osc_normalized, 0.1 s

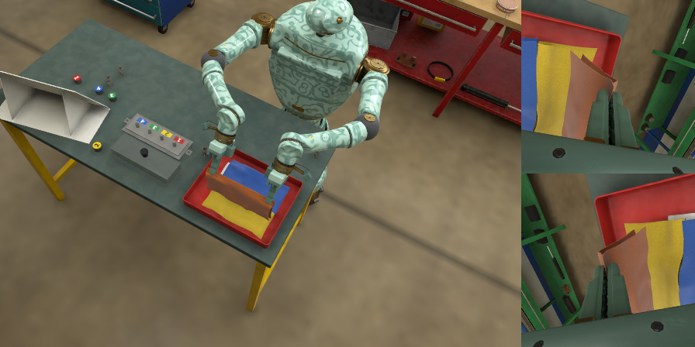R 730 -103 1023, 55 0 -83, -83 1 -55, 3. L 734 119 1022, 55 0 -84, 84 -1 55, 3. Base. Camera 1381 288 2271, -49 -17 -85, -45 89 9

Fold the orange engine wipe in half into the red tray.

[0.076, 0.003, -0.032, -0.006, -0.024, 0.010, 0.93, 0.081, 0.000, -0.025, -0.012, -0.020, -0.004, 0.93, 0.000, 0.000, 0.000]
